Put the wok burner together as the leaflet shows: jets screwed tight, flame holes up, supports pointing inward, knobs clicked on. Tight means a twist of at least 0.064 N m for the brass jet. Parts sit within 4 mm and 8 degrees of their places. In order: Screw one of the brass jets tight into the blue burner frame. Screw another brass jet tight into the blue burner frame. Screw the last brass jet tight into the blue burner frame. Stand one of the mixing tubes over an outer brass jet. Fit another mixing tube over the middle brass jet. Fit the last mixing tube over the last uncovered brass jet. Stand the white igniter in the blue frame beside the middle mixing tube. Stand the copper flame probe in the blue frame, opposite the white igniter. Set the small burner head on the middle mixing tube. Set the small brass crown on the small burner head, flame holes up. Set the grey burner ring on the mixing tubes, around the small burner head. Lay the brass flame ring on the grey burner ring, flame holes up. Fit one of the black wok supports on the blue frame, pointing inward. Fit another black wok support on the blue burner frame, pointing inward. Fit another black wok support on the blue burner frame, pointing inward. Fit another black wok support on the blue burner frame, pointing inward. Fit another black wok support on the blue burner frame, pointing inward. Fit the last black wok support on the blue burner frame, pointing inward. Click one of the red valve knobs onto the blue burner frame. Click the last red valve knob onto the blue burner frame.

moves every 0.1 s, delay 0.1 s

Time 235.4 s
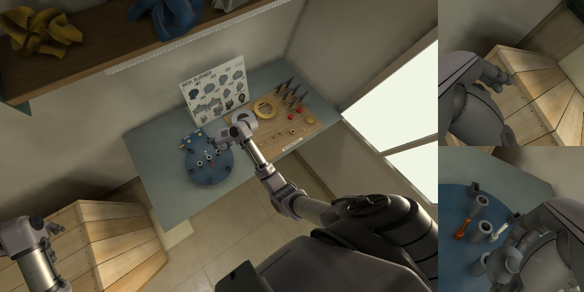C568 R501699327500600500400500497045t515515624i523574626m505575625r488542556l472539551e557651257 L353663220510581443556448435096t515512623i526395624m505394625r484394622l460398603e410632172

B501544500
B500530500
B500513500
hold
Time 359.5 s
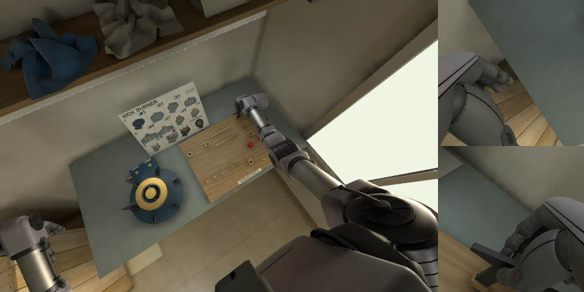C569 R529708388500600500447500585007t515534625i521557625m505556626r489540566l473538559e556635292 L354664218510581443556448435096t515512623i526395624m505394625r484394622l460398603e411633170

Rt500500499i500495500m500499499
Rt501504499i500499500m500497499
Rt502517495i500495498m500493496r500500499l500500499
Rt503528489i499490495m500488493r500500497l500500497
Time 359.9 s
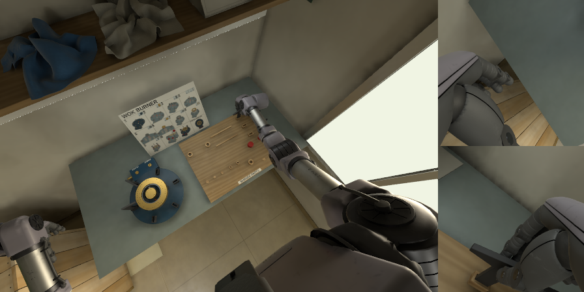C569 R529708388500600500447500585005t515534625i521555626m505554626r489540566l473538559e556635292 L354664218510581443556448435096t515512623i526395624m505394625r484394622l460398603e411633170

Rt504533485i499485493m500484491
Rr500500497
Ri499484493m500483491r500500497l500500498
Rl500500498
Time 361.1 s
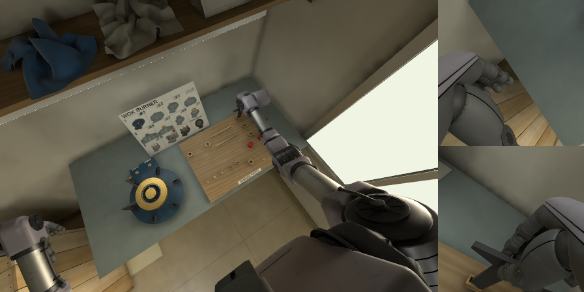C569 R529698386500600501458499591002t515537624i521555625m505554626r488541557l473539552e559639287 L354664218510581443556448435096t515512623i526395624m505394625r484394622l460398603e411633170

R502485481499536500500
R502485481500538500500
R503486481500537500500
R503487481500537499500
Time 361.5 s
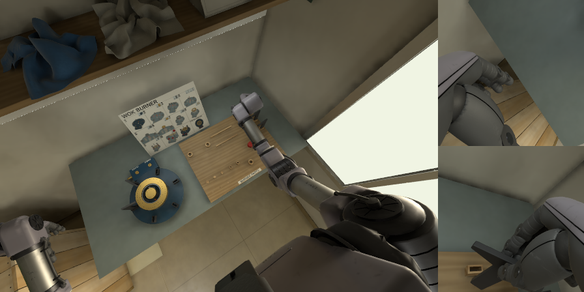C569 R530691377499600500515500599002t515537624i521555625m505554626r488542556l472540551e555646276 L354664218510581443556448435096t515512623i526395624m505394625r484394622l460398603e411633170

R503486482500537499500
R502486482500537499500
R502486481499537499500
R502486481499538499500
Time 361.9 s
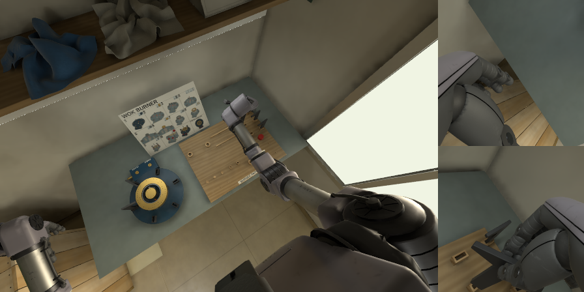C569 R532686370500600501558499581002t515537624i521555625m505554626r488542556l472540551e549646273 L354664218510581443556448435096t515512623i526395624m505394625r484394622l460398603e411633170

R502486481499537500500
R502486481500537500500
R502487483499534499500
R502489485499531499500
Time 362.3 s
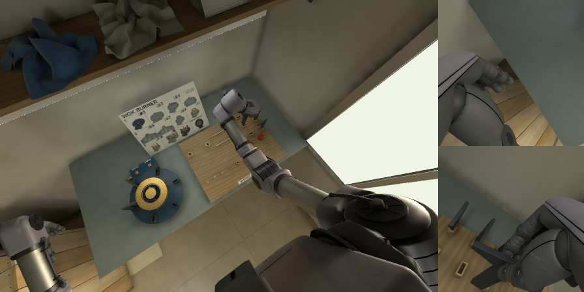C569 R533680362500600501591500541002t515537624i521555625m505554626r488542556l472540551e541643275 L354664218510581443556448435096t515512623i526395624m505394625r484394622l460398603e411633170

R502490489499524499500
R501493490499519500500
R500496495499510500500
hold
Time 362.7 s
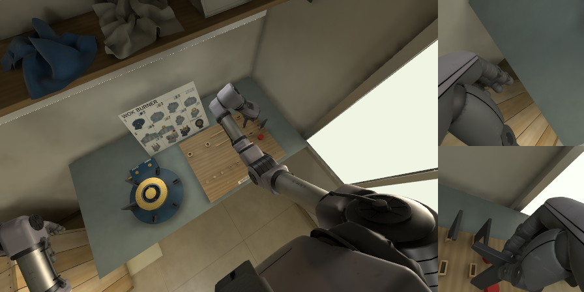C569 R534677357500600501600500509002t515537624i521555625m505554626r488542556l472540551e537640279 L354664218510581443556448435096t515512623i526395624m505394625r484394622l460398603e411633170

R500499500
hold
B500501500
B499504500
B498509500
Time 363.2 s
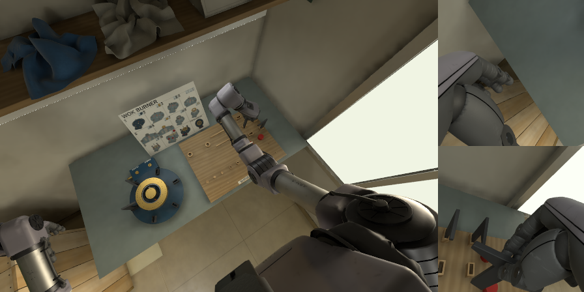C569 R534677357501600500600499509002t515537624i521555625m505554626r488542556l472540551e537640279 L354664218510581443556448435096t515512623i526395624m505394625r484394622l460398603e411633170

B496515500
B494523500
B493530500
B492536500
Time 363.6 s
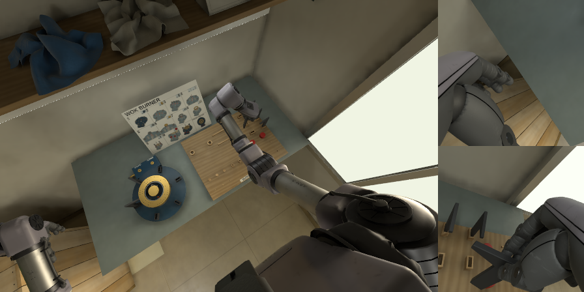C568 R535674360501600500600499508002t515537624i521555625m505554626r488542556l472540551e538638282 L354662222510581443555448435096t515512623i526395624m505394625r484394622l460398603e411631174

B490541500
B488546500
B487551500
B486557500
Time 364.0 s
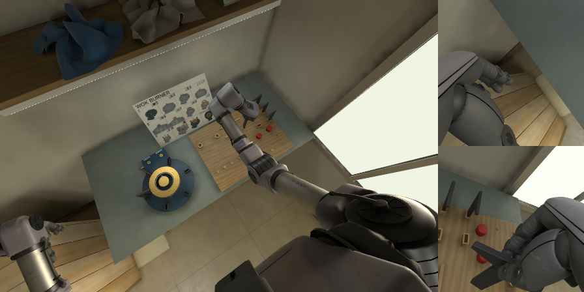C569 R535674354501600500600499508002t515537624i521555625m505554626r488542556l472540551e538637277 L354662217510581443555448435096t515512623i526395624m505394625r484394622l460398603e411631168

B485561500
B484565500
B484567500
B483569500
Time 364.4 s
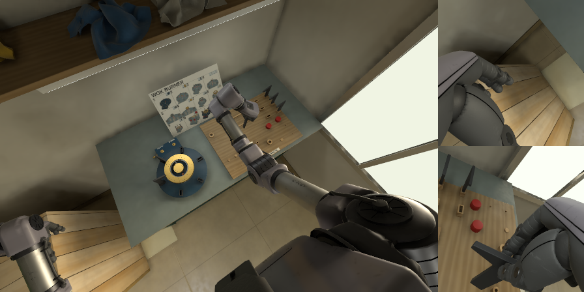C569 R533675355501600500600499508002t515537624i521555625m505554626r488542556l472540551e536639278 L353663218510581443555448435096t515512623i526395624m505394625r484394622l460398603e410632169

B483571500
B482573500
B482572500
B482572500
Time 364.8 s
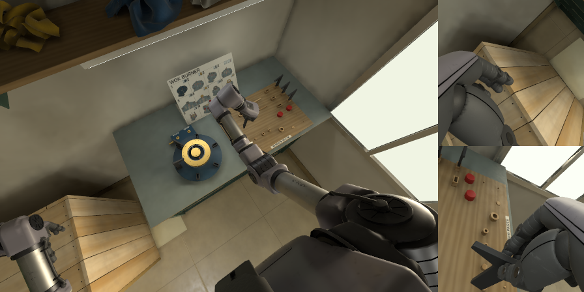C568 R533672358501600500600499508002t515537624i521555625m505554626r488542556l472540551e536636280 L352660220510581443556448435096t515512623i526395624m505394625r484394622l460398603e409629172

B482573500
B483571501
B483570500
B484567500
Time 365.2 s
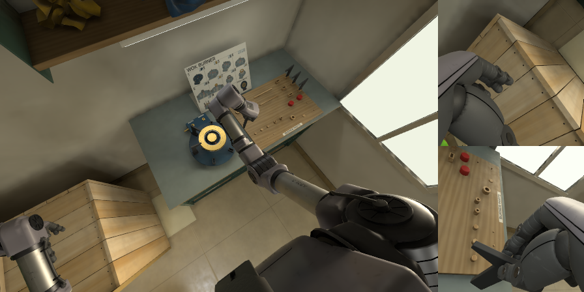C569 R529674353501600500600499509002t515537624i521555625m505554626r488542556l472540551e530638273 L349662215510581443556448435096t515512623i526395624m505394625r484394622l460398603e404631165

R501499501 B484565500
B485561500
B486557500
B487553500
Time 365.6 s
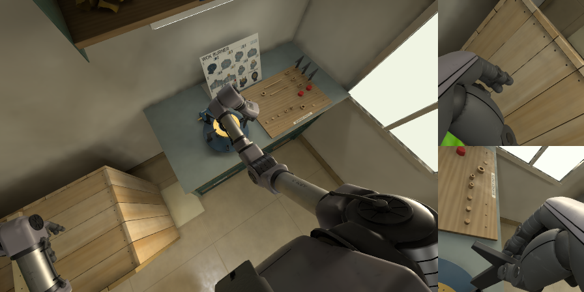C569 R533673355501600500600499508002t515537624i521555625m505554626r488542556l472540551e536636278 L352661218510581443555448435096t515512623i526395624m505394625r484394622l460398603e409629169

B488547500
B490542500
B492536500
B493529500
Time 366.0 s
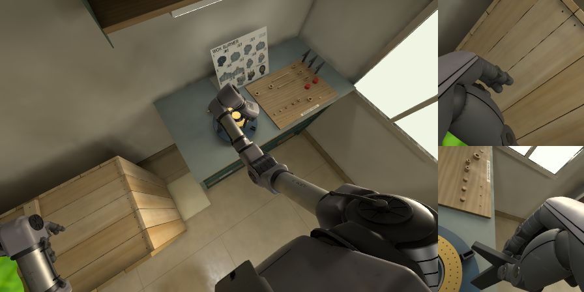C569 R535676356501600500600499508002t515537624i521555625m505554626r488542556l472540551e537639279 L353664220509581443555448435096t515512623i526395624m505394625r484394622l460398603e410632171

B494524500
B495517500
B497511500
hold
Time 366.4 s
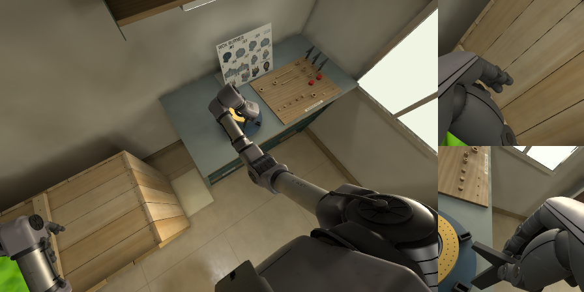C569 R541674359501600500600499508002t515537624i521555625m505554626r488542556l472540551e544638282 L360662222509581443555448435096t515512623i526395624m505394625r484394622l460398603e416631174

hold
hold
hold
R500501500t504530486i499483492m500484491r500501499l500501499
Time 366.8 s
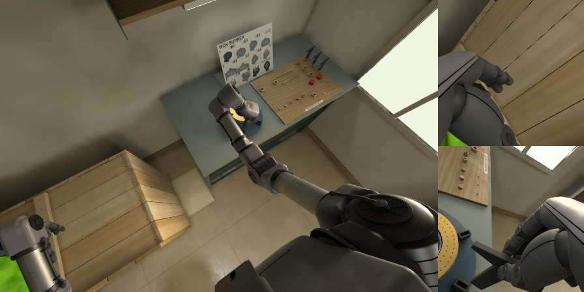C569 R542674360501600500600499508002t515537624i521555625m505554626r488542556l472540551e544638282 L360662223509581443555448435096t515512623i526395624m505394625r484394622l460398603e417631174

R502507501500499500500
R504516503
R505525504500498499500
R506530505500497499500
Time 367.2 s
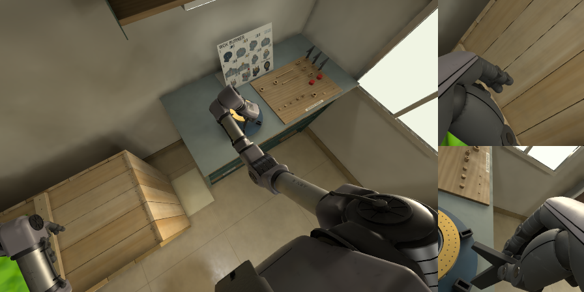C569 R542678360501600500600499509002t514537624i521554625m505554626r488543555l472541551e545638282 L360662223509581443555448435096t515512623i526395624m505394625r484394622l460398603e417631174

R505531503
R503525502500499500500
R501517501
R500511501
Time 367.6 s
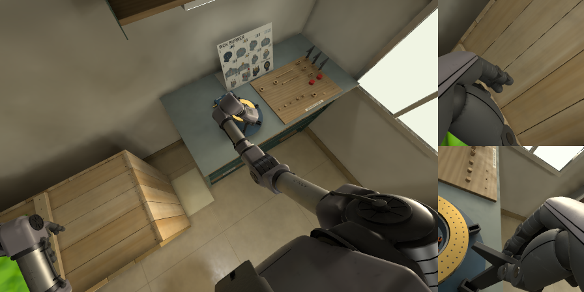C569 R544690362502600499599498511002t514537624i521554625m505554626r488543555l472541551e546638282 L360662223509581443555448435096t515512623i526395624m505394625r484394622l460398603e417631174

R500505500
hold
hold
hold
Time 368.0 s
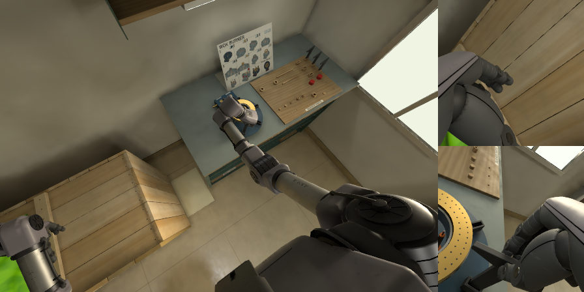C569 R544693362502600500599498512002t514537624i521554625m505554626r488543555l472541551e546638282 L360662223509581443555448435096t515512623i526395624m505394625r484394622l460398603e417631174

hold
R499500500
hold
R499500500
R500501500
R500503500
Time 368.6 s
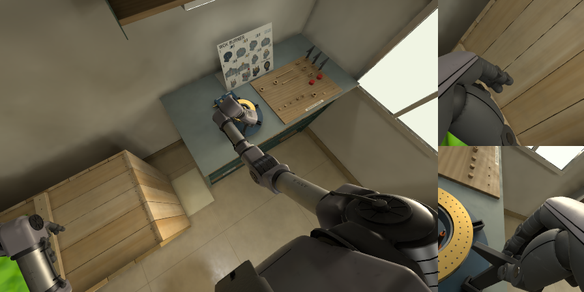C569 R544693362502600500599498512002t514537624i521554625m505554626r488543555l472541551e546638282 L360662223509581443555448435096t515512623i526395624m505394625r484394622l460398603e417631174

R500505500
R500505501
R500504500
R500504500
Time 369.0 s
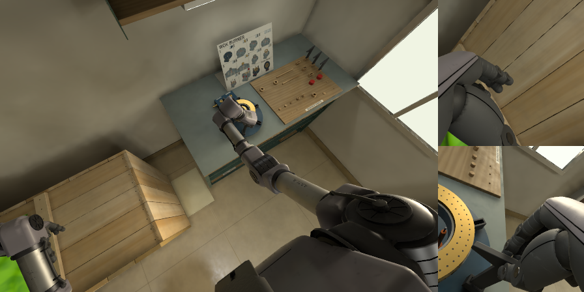C569 R544695362502600500599498512002t514537624i521554625m505554626r488543555l472541551e545638282 L360662223509581443555448435096t515512623i526395624m505394625r484394622l460398603e417631174

R500505500
R500505501
R500504500
R500504500
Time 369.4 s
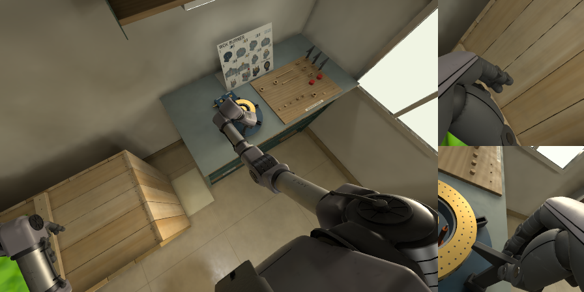C569 R544697362502600500599498512002t514537624i521554625m505554626r488543555l472541551e545638283 L360662223509581443555448435096t515512623i526395624m505394625r484394622l460398603e417631174

R500505500
R500505500
R500505500
R500505500
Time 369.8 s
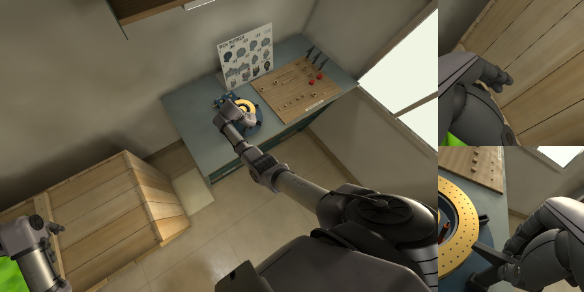C569 R544700362502600500599498512002t514537624i521554625m505554626r488543555l472541551e545637283 L360662223509581443555448435096t515512623i526395624m505394625r484394622l460398603e417631174

R500504500
R500499499
hold
hold
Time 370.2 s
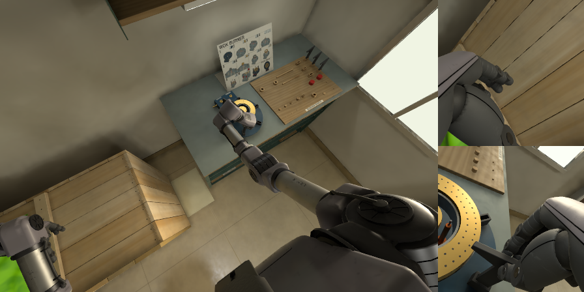C569 R544700362502600500599498512002t514537624i521554625m505554626r488543555l472541551e545637283 L360662223509581443555448435096t515512623i526395624m505394625r484394622l460398603e417631174

hold
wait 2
R501500500t502516495i499491497m500492496
Rt500501500i500499500m500499500
R500500500t500499500i500501500m500501500
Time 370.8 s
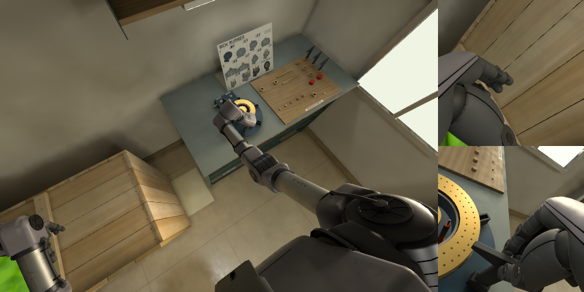C569 R544700362502600500599498512002t515537625i521555625m505554626r488543555l472541551e545637283 L360662223509581443555448435096t515512623i526395624m505394625r484394622l460398603e417631174

hold
Rt500500499i500501499m500501499
Rm500501500
Rt500496500i500505500m500505500r500500501
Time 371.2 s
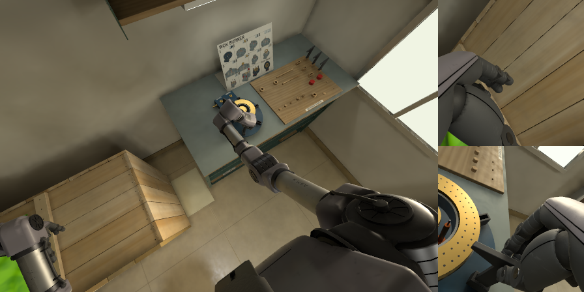C569 R544700362502600500599498512006t515535625i521556625m505556626r488543555l472541551e545637283 L360662223509581443555448435096t515512623i526395624m505394625r484394622l460398603e417631174

Rt500492499i501508500m500509499r500498505l500498504
Ri501508500m500509499r500499505l501497505
Rt500497500m500505500r500499505l500499505
Rr500499505l500499505
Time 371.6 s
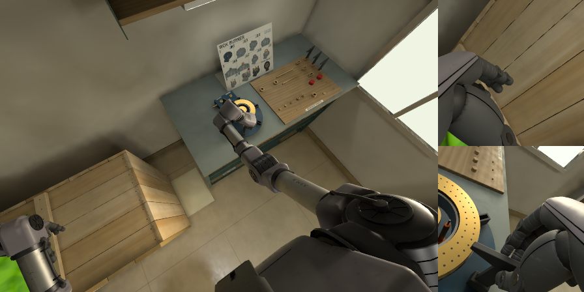C569 R544700362502600500599498512020t515528624i522563625m505564625r488541559l473539554e545637283 L360662223509581443555448435096t515512623i526395624m505394625r484394622l460398603e417631174

Rr500499505
Rr500499504l500499503
hold
hold
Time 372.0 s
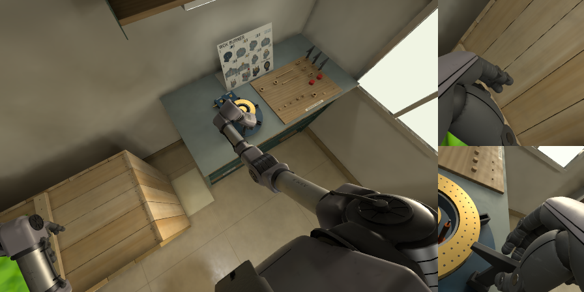C569 R544700362502600500599498512022t515528624i522565625m505565626r489540566l473538559e545637283 L360662223509581443555448435096t515512623i526395624m505394625r484394622l460398603e417631174

hold
R500495500
R500486500
R505481503500494500500t500498500i500502501m500502500
R514482507500484500500
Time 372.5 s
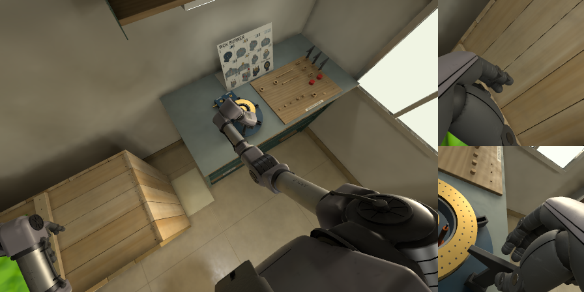C569 R544696362502600500599498512022t515528624i522566625m505565626r489540566l473538559e545638283 L360662223509581443555448435096t515512623i526395624m505394625r484394622l460398603e417631174

R523487510500474500500i500502500
R528493513500467500500
R530496514500464500500
R530497514500464500500
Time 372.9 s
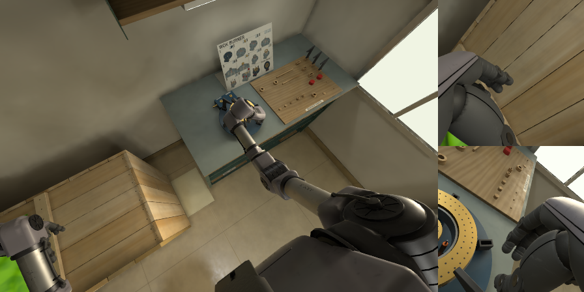C569 R555691367502600500583499555026t514526624i522568625m505567626r489540566l473538559e561644276 L360662223509581443555448435096t515512623i526395624m505394625r484394622l460398603e417631174

R530498515500464501500
R531498515500464501500
R530497515501464501500
R530497515501464501500
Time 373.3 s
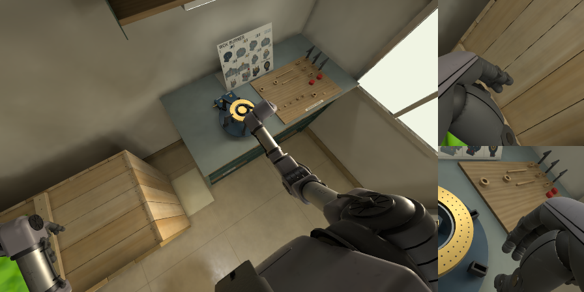C569 R566691372501600500550499586027t514526624i522568625m505567626r489540566l473538559e577645273 L360662223510582443555448435096t515512623i526395624m505394625r484394622l460398603e417631174

R531498515500463501500
R531498515499463501500
R531498515499464501500
R532498515500464501500
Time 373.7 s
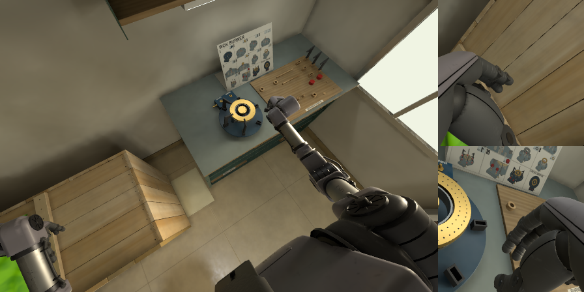C569 R579690378501600500499500600027t514526624i522568625m505567626r489540566l473538559e599639275 L360662223509581443555448435096t515512623i526395624m505394625r484394622l460398603e417631174

R530499514500466501500
R527502513500469501500
R520509511500477501500
R511518506500489501500
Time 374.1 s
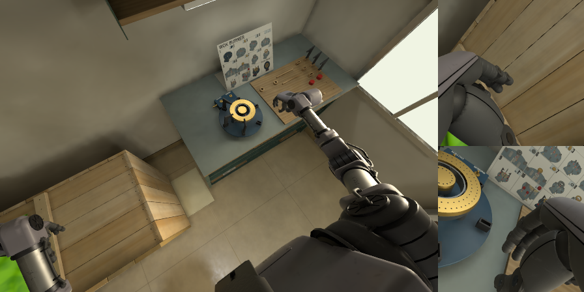C569 R591691385501600500450500587027t514526624i522568625m505567626r489540566l473538560e611626285 L360662223509581443555448435096t515512623i526395624m505394625r484394622l460398603e417631174

R503519501500496501500
hold
R500503500
hold
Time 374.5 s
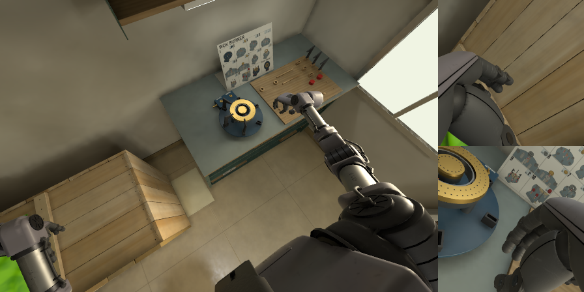C569 R592696385500600500447500585027t514526624i522568625m505567626r489540566l473538560e608626287 L360662223509581443555448435096t515512623i526395624m505394625r484394622l460398603e417631174

hold
B500498500
B502494500
B504487500
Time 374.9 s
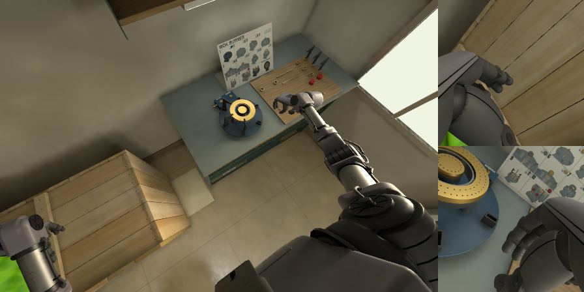C569 R592696385500600500447500585027t514526624i522568625m505567626r489540566l473538560e608626287 L360662223509581443555448435096t515512623i526395624m505394625r484394622l460398603e417631174

B506479500
B508471499
B510464499
B512459499
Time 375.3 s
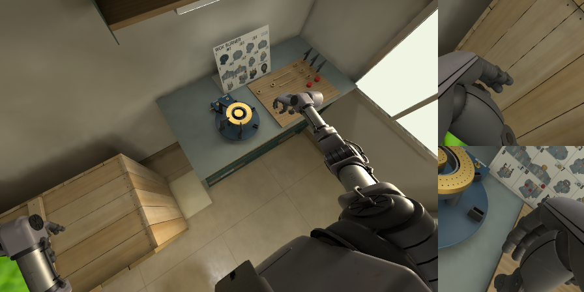C568 R588696391500600500446500584027t514526624i522568625m505567626r489540566l473538560e605627293 L360662224511581443557448436096t515512623i526395624m505394625r484394622l460398603e417631176

B514452500
R501499501 B516447499
B517442499
B517439499
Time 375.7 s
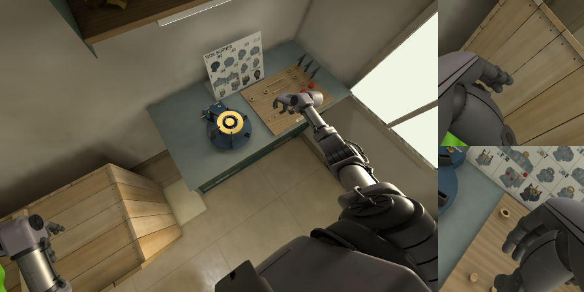C569 R593697389500600500447500585027t514526624i522568625m505567626r489540566l473538560e607627289 L362663225510582443556448435096t515512623i526395624m505394625r484394622l460398603e417631175

B518435499
B520432499
B521429499
B521428499
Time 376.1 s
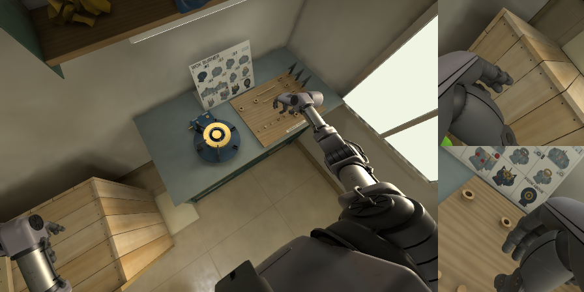C569 R588697386500600500448500585027t514526624i522568625m505567626r489540566l473538560e601627286 L356663225509581443555448435096t515512623i526395624m505394625r484394622l460398603e410632173

B520429498
B520430498
B520430499
B520431499
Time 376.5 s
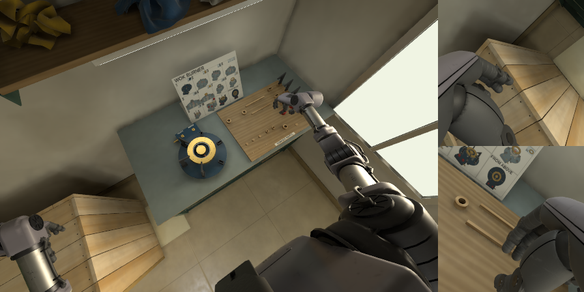C569 R588696391500600500447500585027t514526624i522568625m505567626r489540566l473538560e602626291 L357662228510581443556448435096t515512623i526395624m505394625r484394622l460398603e412630176

B519433499
B518438499
B516443499
B515447499
